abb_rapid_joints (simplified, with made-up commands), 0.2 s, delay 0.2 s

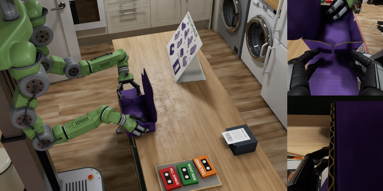R joints -13 -29 30 97 6 -57 -61, 528 -106 903, 76 4 -64, -5 100 0, 3, tips 19 -8 144, 18 11 142, -18 10 145, -18 -8 144. L joints 19 -13 58 44 93 -127 34, 482 156 908, 4 -77 -63, -100 -6 1, 78, tips 19 47 147, 18 -47 146, -18 -47 147, -18 47 147. Torso joints 782. Base. Camera 366 -1218 2112, 11 75 -66, 98 -19 -5
T_ROB_R: MoveAbsJ [-13.5,-29.3,29.7,97.5,5.6,-56.8,-61.0], v10, fine, tool0;
T_ROB_R: g_MoveTo 2.7;
T_ROB_R: Set_thumb [18.6,-7.6,144.4];
T_ROB_R: Set_index [18.4,11.1,142.4];
T_ROB_R: Set_middle [-18.4,10.2,144.8];
T_ROB_R: Set_ring [-18.4,-8.4,144.0];
T_ROB_L: MoveAbsJ [18.7,-12.7,57.7,44.4,93.4,-126.7,34.5], v10, fine, tool0;
T_ROB_L: g_MoveTo 78.0;
T_ROB_L: Set_thumb [18.5,46.7,146.7];
T_ROB_L: Set_index [18.4,-47.3,146.2];
T_ROB_L: Set_middle [-18.4,-46.8,146.5];
T_ROB_L: Set_ring [-18.4,47.0,146.8];
Set_torso [782.4];
Set_base [0.0,0.0,0.0];

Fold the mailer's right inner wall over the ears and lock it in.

T_ROB_R: MoveAbsJ [-13.3,-29.3,29.8,95.5,4.9,-54.7,-61.2], v40, fine, tool0;
T_ROB_R: g_MoveTo 0.0;
T_ROB_R: Set_thumb [18.6,17.8,128.8];
T_ROB_R: Set_index [18.4,-19.0,123.5];
T_ROB_R: Set_middle [-18.4,-29.6,116.9];
T_ROB_R: Set_ring [-18.4,27.3,119.2];
T_ROB_L: MoveAbsJ [17.1,-10.8,55.0,44.0,91.6,-124.3,32.2], v60, fine, tool0;
T_ROB_L: g_MoveTo 81.3;
T_ROB_L: Set_thumb [18.5,49.7,146.7];
T_ROB_L: Set_index [18.4,-49.3,146.2];
T_ROB_L: Set_middle [-18.4,-49.8,146.5];
T_ROB_L: Set_ring [-18.4,50.0,146.8];
Set_torso [792.1];
Set_base [0.0,-0.1,0.0];
